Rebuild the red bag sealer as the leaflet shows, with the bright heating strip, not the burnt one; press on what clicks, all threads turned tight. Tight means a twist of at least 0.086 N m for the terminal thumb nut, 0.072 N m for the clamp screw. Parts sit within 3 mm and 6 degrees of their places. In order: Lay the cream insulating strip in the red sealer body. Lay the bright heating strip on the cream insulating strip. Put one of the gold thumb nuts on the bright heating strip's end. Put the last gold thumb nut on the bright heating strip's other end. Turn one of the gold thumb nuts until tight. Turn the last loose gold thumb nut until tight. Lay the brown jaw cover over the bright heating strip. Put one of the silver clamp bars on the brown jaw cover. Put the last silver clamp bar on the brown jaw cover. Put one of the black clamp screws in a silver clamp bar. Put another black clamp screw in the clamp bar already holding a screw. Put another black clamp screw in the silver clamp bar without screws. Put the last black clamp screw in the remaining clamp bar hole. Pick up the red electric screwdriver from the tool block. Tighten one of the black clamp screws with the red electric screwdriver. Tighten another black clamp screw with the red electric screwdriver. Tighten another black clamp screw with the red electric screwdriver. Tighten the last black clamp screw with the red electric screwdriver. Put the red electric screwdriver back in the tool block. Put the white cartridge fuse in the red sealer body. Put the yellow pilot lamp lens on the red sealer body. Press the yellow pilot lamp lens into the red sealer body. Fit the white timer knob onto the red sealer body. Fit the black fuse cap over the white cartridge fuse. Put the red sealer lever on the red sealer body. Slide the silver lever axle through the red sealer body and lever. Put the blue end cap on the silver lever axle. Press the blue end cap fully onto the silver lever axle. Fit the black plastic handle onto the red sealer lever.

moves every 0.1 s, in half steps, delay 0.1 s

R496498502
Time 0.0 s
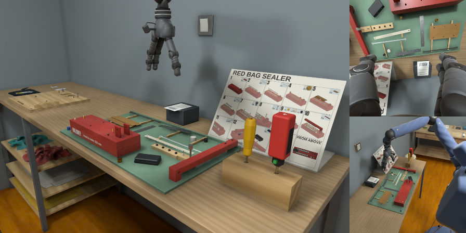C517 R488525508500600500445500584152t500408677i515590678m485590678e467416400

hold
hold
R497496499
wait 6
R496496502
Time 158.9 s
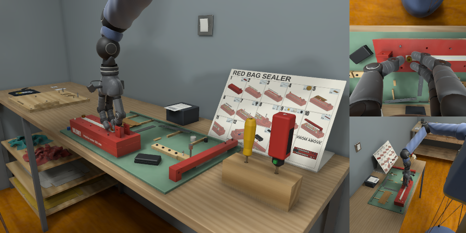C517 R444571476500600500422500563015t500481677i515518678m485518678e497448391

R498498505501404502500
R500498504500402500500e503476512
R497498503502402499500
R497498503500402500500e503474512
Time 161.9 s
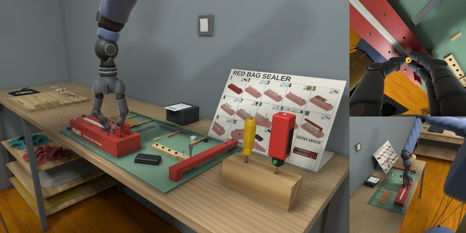C517 R442572476500600500600500498004t500485677i515512678m485511678e495419410

R497498503500572500500
R499498503499592498500i500497499m500498499
R501498502499596498500t500504499m500496499
R500498504499598498500t500504498m500497499e505530482
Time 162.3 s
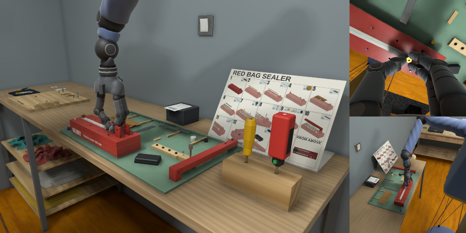C517 R442572477500600500585500447002t500486677i515511678m485510677e496426406

R500498504499598498500
R501498502499598498500
R503498501499598498500e504526479
R501500502499598498500
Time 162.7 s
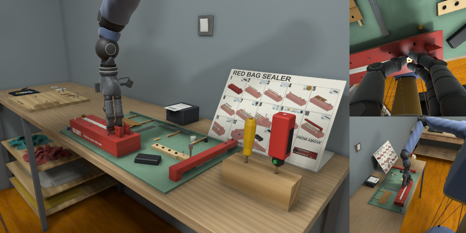C517 R443572477500600500527500404001t500486676i515510677m485509677e497432402

R500498500499598498500
R502498499499598498500
R502498499499598498500e502526479
R499500498500598500500
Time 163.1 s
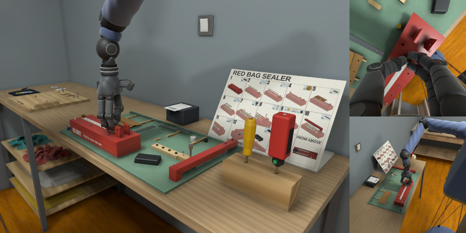C517 R444572477500600500455500411000t500487676i515510677m485509677e497438398

R499498498500598500500
R499498498497596499500e500522485
R498500496497596499500
R497498497499598498500
